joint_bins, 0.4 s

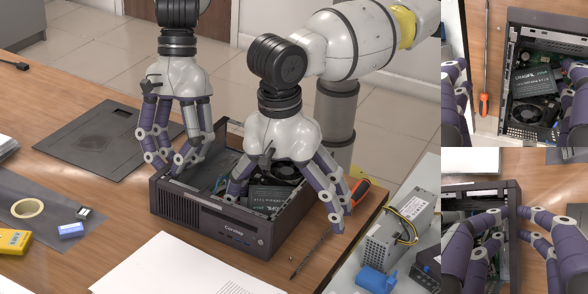R joints 78 -13 -60 28 56 -73 122, 1000 117 80, 30 22 -93, 11 -97 -20, 10, tips 29 -20 235, 29 15 232, -29 19 232, -29 -7 232. L joints 82 16 -77 36 -107 97 -57, 944 375 56, -8 10 -99, 23 -96 -12, 202, tips 30 115 235, 29 -115 234, -29 -116 235, -29 116 234. Torso joints 590. Camera 1924 924 930, -67 -50 -55, -61 79 2

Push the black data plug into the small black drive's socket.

128 128 128 128 128 128 128 0 128 128 128 128 128 128 128 128 128 128 128 128 129 126 127 122 127 125 113 254 128 128 128 128 128 128 128 128 128 128 127 128 128
